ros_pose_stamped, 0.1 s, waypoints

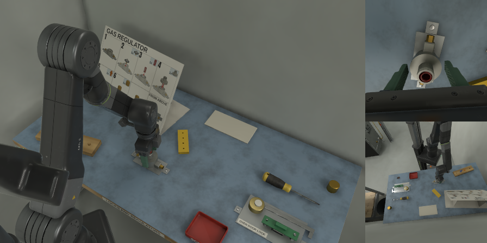R 296 -340 43, -1 0 -100, 74 -67 0, 71. Base. Camera -413 -143 1010, 62 -29 -73, -42 -91 0
pose: {position: {x: 0.2962, y: -0.3403, z: 0.0431}, orientation: {x: -0.915, y: -0.403, z: 0.004, w: 0.000}}
gripper: {position: 0.0712}
base: {forward: 0.0000, left: 0.0000, turn_left: 0.000}

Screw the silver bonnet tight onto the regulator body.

pose: {position: {x: 0.2968, y: -0.3401, z: 0.0434}, orientation: {x: -0.669, y: -0.744, z: 0.002, w: 0.002}}
